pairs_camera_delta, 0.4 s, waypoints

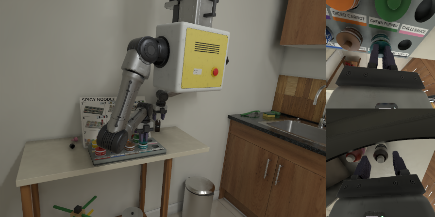R -35 69 1509, -15 91 38, 88 -5 47, 56. L -112 171 1164, -7 97 24, 88 -5 47, 14. Base. Camera 537, 8 -97 -24

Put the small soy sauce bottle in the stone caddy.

R: position x=-4 y=+38 z=+9 rotation rx=+0.4 ry=+0.0 rz=+0.3 grip=-20 | L: position x=-2 y=+22 z=+5 rotation rx=-0.1 ry=-0.1 rz=+0.2 grip=-6 | base forward=+0 left=+0 turn_left=+0.0
